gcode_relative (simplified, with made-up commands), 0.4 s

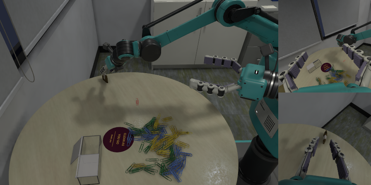R 849 -230 91, 41 -53 -74, -83 -56 -6, 40. L 533 195 380, 86 -50 -9, -50 -87 -1, 116. Camera 692 663 703, 0 -76 -65, -100 1 -1

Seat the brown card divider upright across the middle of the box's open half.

T1 G91 G1 X2.2 Y-2.7 Z-4.5 A-1.1 B0.7 C0.0 S39.6
